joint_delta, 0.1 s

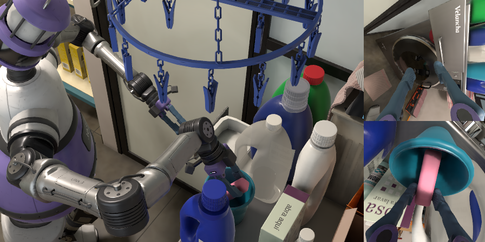R joints 122 44 -125 107 -108 74 91, 567 -306 236, 48 -31 -82, 47 88 -6, 33. L joints 29 51 -66 107 -146 14 -73, 481 130 -7, 58 -67 -47, 33 -33 88, 45. Torso joints 189. Camera 306 -1061 1415, 10 65 -76, 99 -17 -2

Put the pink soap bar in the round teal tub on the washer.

R467499491504465481526487
